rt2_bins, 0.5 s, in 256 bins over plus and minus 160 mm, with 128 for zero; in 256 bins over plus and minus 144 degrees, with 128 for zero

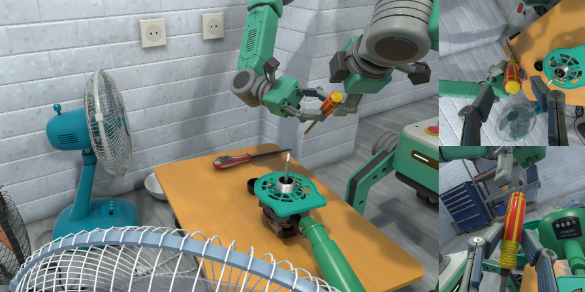R 442 -85 514, -19 98 8, 80 20 -57, 26. L 462 -32 562, -30 -67 -68, 29 61 -74, 52. Base. Camera 936 429 788, -40 -79 -46, -89 46 0

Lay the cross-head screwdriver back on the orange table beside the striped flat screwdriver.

0 154 73 78 110 126 113 254 144 163 174 128 128 128 141 128 128 128
